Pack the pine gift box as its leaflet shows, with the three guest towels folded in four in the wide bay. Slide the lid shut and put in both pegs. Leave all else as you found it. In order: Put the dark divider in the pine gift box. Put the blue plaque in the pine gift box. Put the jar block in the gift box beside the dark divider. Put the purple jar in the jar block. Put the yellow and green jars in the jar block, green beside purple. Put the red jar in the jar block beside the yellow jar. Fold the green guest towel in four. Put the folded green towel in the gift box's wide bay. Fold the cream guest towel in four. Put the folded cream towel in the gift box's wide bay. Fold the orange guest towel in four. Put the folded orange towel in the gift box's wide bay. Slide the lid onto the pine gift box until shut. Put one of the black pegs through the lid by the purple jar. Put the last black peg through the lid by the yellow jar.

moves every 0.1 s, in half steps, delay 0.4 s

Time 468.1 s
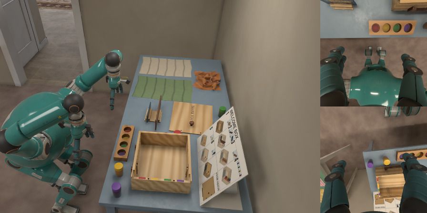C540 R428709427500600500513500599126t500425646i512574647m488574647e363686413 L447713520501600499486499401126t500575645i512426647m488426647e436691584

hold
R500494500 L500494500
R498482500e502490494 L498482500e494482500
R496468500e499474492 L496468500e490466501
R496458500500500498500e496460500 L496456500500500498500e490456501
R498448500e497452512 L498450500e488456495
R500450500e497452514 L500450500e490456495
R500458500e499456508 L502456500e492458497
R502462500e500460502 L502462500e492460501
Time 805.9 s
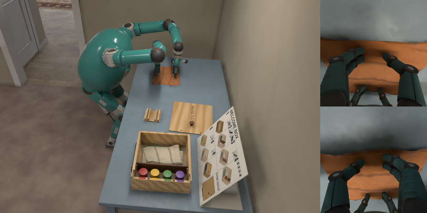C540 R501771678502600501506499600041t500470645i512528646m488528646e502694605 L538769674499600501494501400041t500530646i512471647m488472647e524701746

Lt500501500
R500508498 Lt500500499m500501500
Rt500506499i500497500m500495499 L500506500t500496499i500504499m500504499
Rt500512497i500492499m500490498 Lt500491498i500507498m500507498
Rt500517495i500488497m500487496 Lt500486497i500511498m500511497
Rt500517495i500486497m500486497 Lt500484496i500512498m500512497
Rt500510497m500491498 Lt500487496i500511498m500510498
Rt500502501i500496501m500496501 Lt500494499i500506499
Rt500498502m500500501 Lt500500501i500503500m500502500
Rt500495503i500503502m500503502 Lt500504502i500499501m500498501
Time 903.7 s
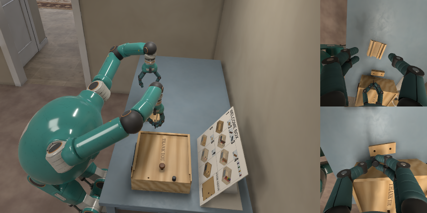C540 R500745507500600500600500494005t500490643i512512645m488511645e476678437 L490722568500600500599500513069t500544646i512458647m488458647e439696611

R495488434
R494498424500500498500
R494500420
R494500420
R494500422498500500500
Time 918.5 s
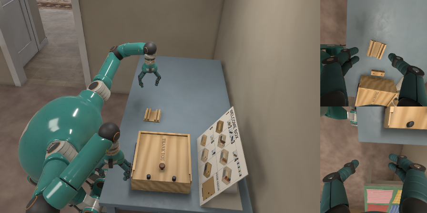C540 R462717401500600500600500504069t500456646i512543647m488543647e419686345 L490722568500600500599500513069t500544646i512458647m488458647e439696611

done
